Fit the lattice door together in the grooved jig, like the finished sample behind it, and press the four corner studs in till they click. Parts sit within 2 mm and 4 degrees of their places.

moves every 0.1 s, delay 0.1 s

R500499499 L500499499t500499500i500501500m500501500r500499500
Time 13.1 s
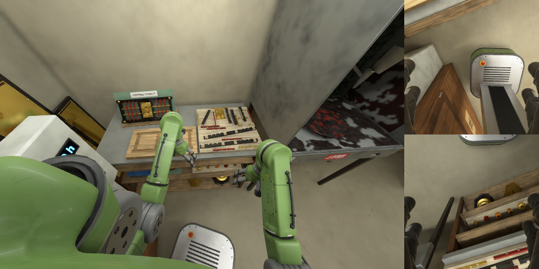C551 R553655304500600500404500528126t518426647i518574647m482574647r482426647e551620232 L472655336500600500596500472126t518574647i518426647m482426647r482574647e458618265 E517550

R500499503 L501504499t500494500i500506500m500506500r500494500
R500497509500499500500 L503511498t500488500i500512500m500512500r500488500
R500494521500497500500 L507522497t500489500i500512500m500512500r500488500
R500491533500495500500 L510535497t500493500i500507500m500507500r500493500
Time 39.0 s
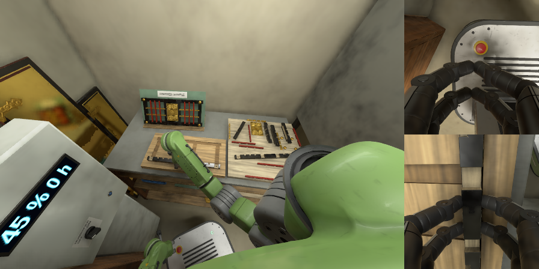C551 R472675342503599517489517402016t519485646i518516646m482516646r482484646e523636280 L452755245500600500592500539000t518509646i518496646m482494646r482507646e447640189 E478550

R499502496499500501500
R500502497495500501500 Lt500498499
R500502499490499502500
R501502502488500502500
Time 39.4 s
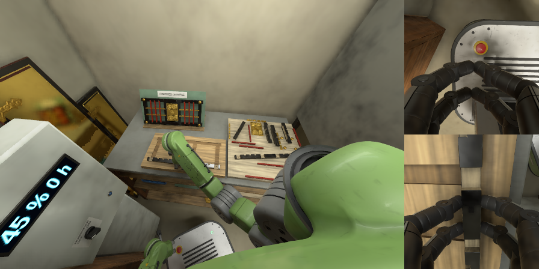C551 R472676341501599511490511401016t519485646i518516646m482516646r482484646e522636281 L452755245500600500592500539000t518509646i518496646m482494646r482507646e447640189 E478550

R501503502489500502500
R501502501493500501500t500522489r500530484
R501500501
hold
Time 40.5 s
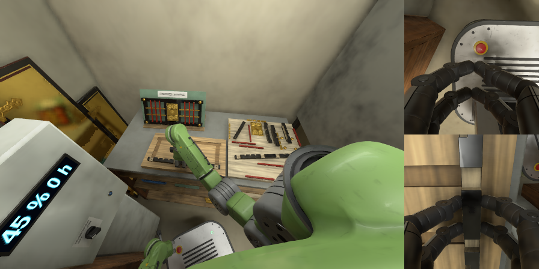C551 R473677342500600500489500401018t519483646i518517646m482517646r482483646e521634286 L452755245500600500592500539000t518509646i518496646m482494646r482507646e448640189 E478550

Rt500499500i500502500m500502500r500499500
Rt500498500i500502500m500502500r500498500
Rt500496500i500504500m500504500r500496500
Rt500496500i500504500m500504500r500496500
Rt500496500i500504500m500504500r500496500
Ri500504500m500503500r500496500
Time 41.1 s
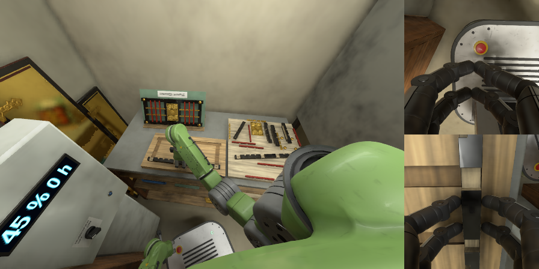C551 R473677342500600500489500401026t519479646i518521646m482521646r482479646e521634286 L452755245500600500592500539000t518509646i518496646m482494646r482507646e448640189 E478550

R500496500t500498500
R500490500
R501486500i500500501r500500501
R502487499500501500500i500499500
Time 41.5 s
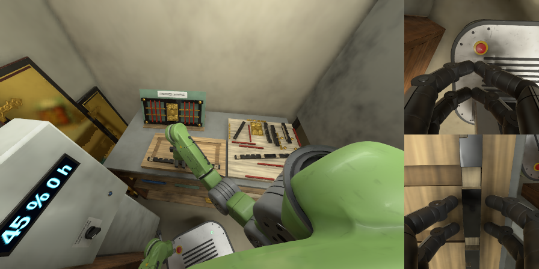C551 R473674342500600500489500401031t519477646i518524646m482523646r482476646e521632286 L452755245500600500592500539000t518509646i518496646m482494646r482507646e448640189 E478550

R510488500500506500500
R521487501500514500500i500499500m500500501e510490495 Le500500501
R535488503500523500500e517487491 Le500501501
R547492504500531500500e522488487 Lt500497499e500501500
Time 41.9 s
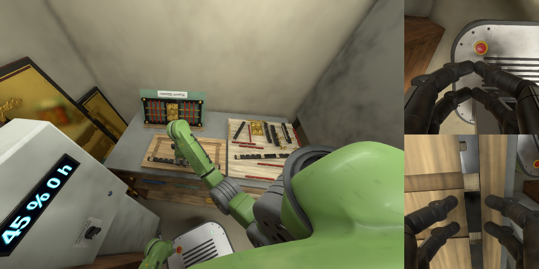C551 R479670343500600500476500403030t519477646i518523646m482523646r482477647e525629284 L452755245500600500592500539000t518509646i518496646m482494646r482507646e448641189 E478550

R555496504500536500500e523495487
R557498504500538499500e521497486 Le500501500
R557499505499539499500e518497488 Le500502500
R557499505499539499500e516497490 Lr500497498
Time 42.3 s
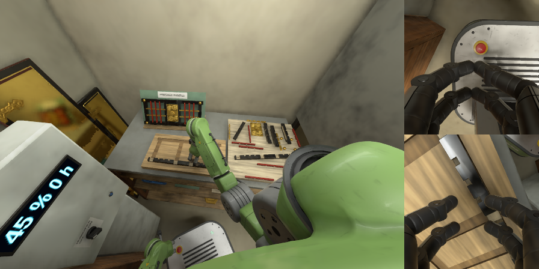C551 R500669345500600500432500427030t519477646i518523646m482523647r482477647e534628278 L452756245500600500592500539000t518508646i518496646m482494646r482507646e447642189 E478550

R557499505500539499500e514497490 Le500500500
R557500505500538499500
R558501505500538499500 Lm500503499r500497499
R558500505500539499500e509499499 Le500501500
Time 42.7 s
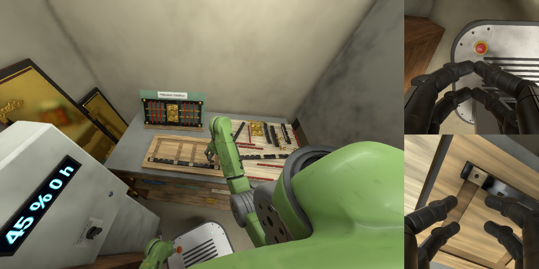C551 R524669347499600500403499474030t519477646i518523646m482523647r482477647e539629275 L452756246500600500592500539000t518508646i518496646m482494646r482507646e448642189 E478550

R557500505500539499500e508499502 Lt500498499
R557500505500539499500e508500506
R557500505500538499500
R558500505500538499500 Lr500496499
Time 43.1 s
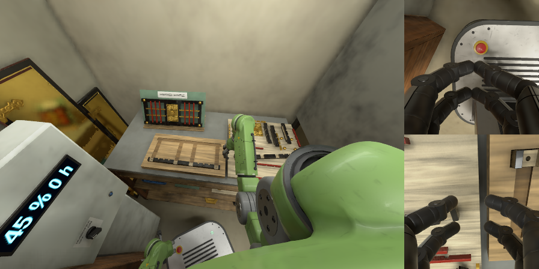C551 R547668349499600500404499529030t519477646i518523646m482523647r482477647e543628277 L452756245500600500592500539000t518509646i518496646m482494646r482507646e447642188 E478550

R558500506500539499500e512497514 Le500501500
R558500506500539499500
R557499505500539499500
R557499505500538499500
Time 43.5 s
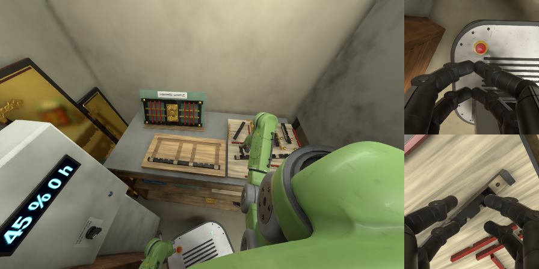C551 R568668351499600500429499570030t519477646i518523646m482523647r482477647e547627281 L452756246500600500592500539000t518509646i518496646m482493646r482507646e447642188 E478550

R556499505500537499500
R554499505500536499500
R545499504500531499500
R532499502500522499500
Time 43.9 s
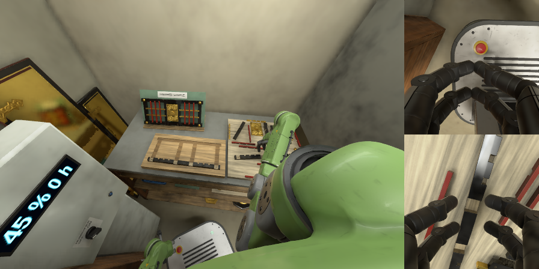C551 R593668354499600500480500598030t519477646i518523646m482523647r482477647e558628291 L452756245500600500592500539000t518509646i518496646m482493646r482506646e447642188 E478550

R518499501500513498500
R507499500
R501499500
hold
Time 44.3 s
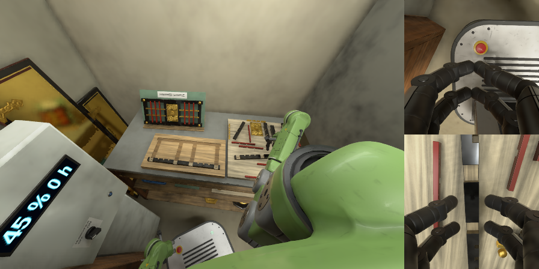C551 R600668354500600499496501600030t519477646i518523646m482523647r482477647e560628293 L452756245500600500592500539000t518509646i518496646m482493646r482506646e447642188 E478550

hold
R500502499
R500505499
R500509499
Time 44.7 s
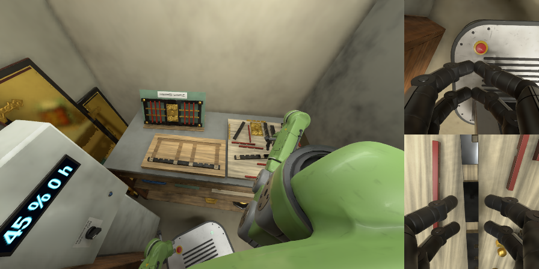C551 R600669355500600500496500600030t519477646i518523646m482523647r482477647e560628293 L452756245500600500592500539000t518509646i518496646m482493646r482506646e447642188 E478550

R499513500
R499515500
R499514499501500500500
R500511499
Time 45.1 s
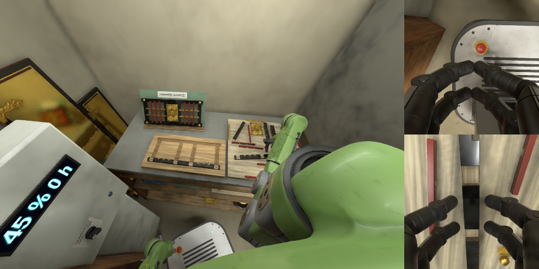C551 R600674355500600499496501600030t519477646i518523646m482523647r482477647e560631292 L452756245500600500592500539000t518509646i518496646m482493646r482506646e447642188 E478550

R500508499t500502501i500498501m500497500r500503500
R500504500t500507501i500492501m500494500r500505500
R499502499t500509500i500495500r500505500
R499501499t500506500i500493500m500494500r500505500
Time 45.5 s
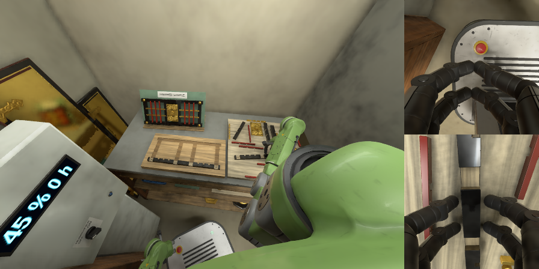C551 R600678355500600500496500600023t519481647i518519647m482520647r482480647e560633291 L452756245500600500592500539000t518509646i518496646m482493646r482506646e447642188 E478550

Rt500500499i500498500m500495500r500505500
Rt500505498i500491497m500492497r500507498
Rt500514494i500480491m500481492r500518492
Rt500522491i500470485m500472486r500528486 Lm500504498
Rt500522490i500470485m500472485r500528485
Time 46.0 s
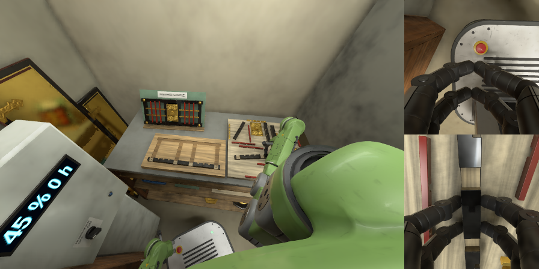C551 R600678355500600500496500600017t519483646i518517647m482517647r482483647e560633291 L452756245500600500592500539000t518509646i518496646m482493646r482506646e447642188 E478550

R499498499r500527486
R499494500t500520491m500472486 Lt500497499
R499489500500499500500i500471486m500473487r500526487
R493484499500496500500
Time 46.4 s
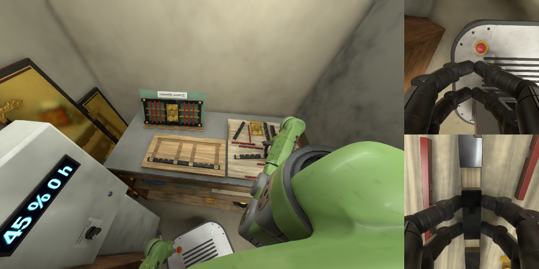C551 R600676355500600500496500600016t519485646i518516647m482516646r482484646e560632291 L452756245500600500592500539000t518509646i518496646m482494646r482507646e447642188 E478550

R484480497500490500500
R469483495501481500500
R456488494502473499500
R447494493502467499500
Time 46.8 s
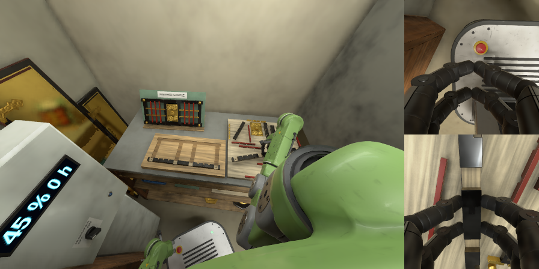C551 R588670353501600502472498596016t519485646i518516647m482516646r482484646e554631287 L452756245500600500592500539000t518508646i518496646m482494646r482507646e447642188 E478550

R443496493501465499500
R442498493501464499500e479497477 Lt500498499m500503499e500501500
R443499494501463499500e482497477
R442500495501463499500e485499481
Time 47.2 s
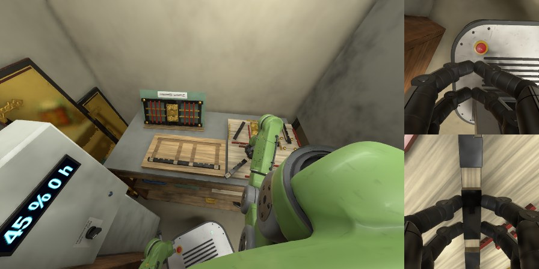C551 R566669350502600504428498570016t519485646i518516647m482516646r482484646e545630277 L452756245500600500592500539000t518509646i518496646m482493646r482507646e447642188 E478550

R442500497501463499500e488501485
R442501499501464498500e491499489 Le500501500
R442500501501464498500
R443500500501464498500
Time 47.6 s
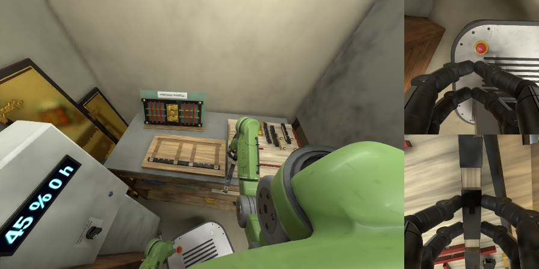C551 R545669350502600507405500531016t519485646i518516647m482516646r482484646e542631273 L452756245500600500592500539000t518509646i518496646m482493646r482506646e447642188 E478550

R444499499502465498500
R445499500502464497500
R447499504501463497500
R450500514501462497500
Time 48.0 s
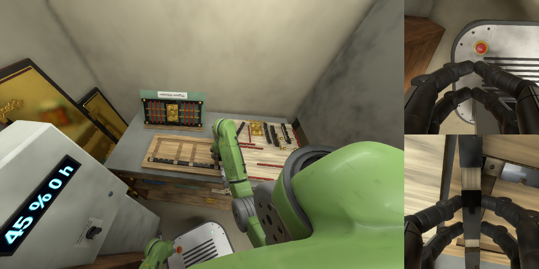C551 R519669350503599510404506473016t519485646i518516647m482516646r482484646e538630274 L452756246500600500592500539000t518509646i518496646m482493646r482506646e447643188 E478550

R453500525501462497500
R455500533501463496500
R456499536501464496500
R456499537502464496500
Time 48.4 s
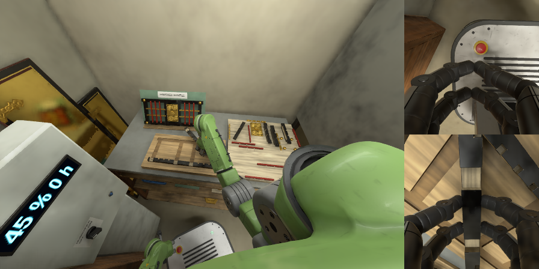C551 R500670362504599512431511428016t519485646i518516647m482516646r482484646e529626287 L452756245500600500592500539000t518509646i518496646m482493646r482506646e447643188 E478550

R457499537502464496500t500519491i500472486m500474487r500525488
R458502535502466496500
R462504533502469496500
R471505525502476497500
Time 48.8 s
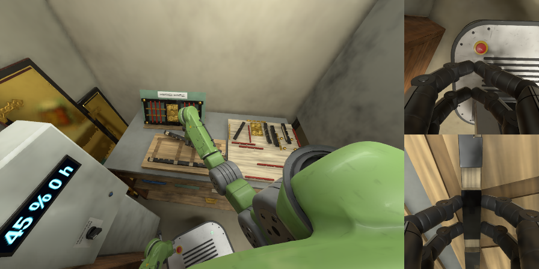C551 R483671376504599515473515405016t519485646i518516647m482516646r482484646e519621301 L452756245500600500592500539000t518509646i518496646m482493646r482506646e448643188 E478550

R481503516501484498500
R492501508501492500500
hold
hold
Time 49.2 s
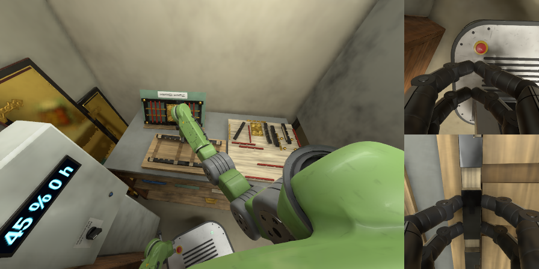C551 R478672381504599516488516402016t519485646i518516647m482516646r482484646e515618305 L452756245500600500592500539000t518509646i518496646m482493646r482506646e448642187 E478550

hold
hold
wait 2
R501500500
hold
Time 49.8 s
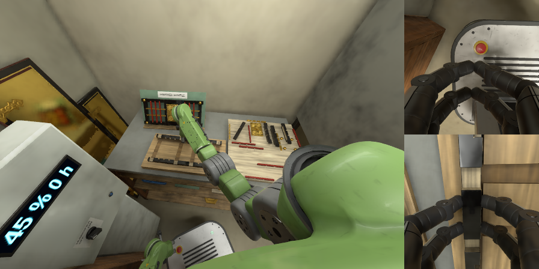C551 R478672381504599516488517402016t519485646i518516647m482516646r482484646e515619305 L452756245500600500592500539000t518509646i518496646m482493646r482506646e448643187 E478550

R501499499
hold
Lm500504498
R501501499
R501505499500499499500
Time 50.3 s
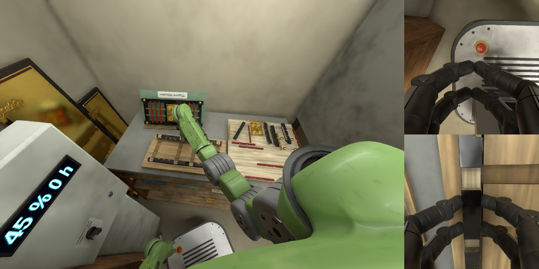C551 R478673381504599516488517402016t519485646i518516647m482516646r482484646e515619305 L452756245500600500592500539000t518509646i518496646m482494646r482507646e448642188 E478550

R501508499500498499500
R500507499
R499505499
R497503500
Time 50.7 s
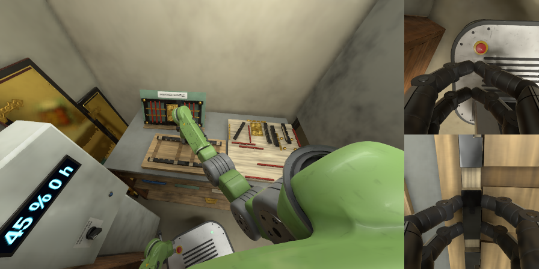C551 R478676381504599516490516402016t519485646i518516647m482516646r482484646e515620305 L452756245500600500592500539000t518509646i518496646m482494646r482506646e448643187 E478550

R497501500501500501500 Lt500497499
R498502499
R499502497501500502500
R499501496
